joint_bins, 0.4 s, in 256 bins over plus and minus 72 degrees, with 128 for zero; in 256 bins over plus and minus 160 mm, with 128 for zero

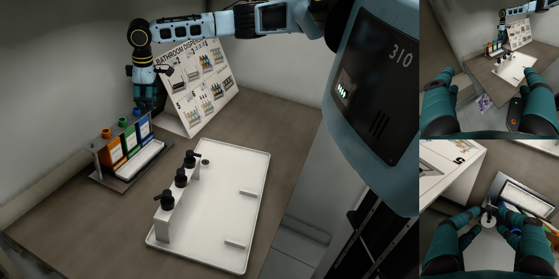R joints 46 61 -50 71 71 -83 -81, 493 -474 1012, -1 -1 -100, 10 100 -1, 28, tips 19 -22 131, 19 22 131, -19 22 131, -19 -22 131. L joints -28 33 51 130 -63 91 -150, 326 283 1238, 37 -85 -37, -93 -37 -8, 112, tips 19 66 131, 19 -66 131, -19 -66 131, -19 66 131. Torso joints 882. Base. Camera 374 332 1506, -9 -77 -63, -100 7 5

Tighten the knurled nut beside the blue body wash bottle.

132 122 127 120 126 127 125 80 128 128 128 128 128 128 128 128 128 128 128 128 128 128 128 128 128 128 128 255 128 128 128 128 128 128 128 128 128 128 128 128 128 128 128 128
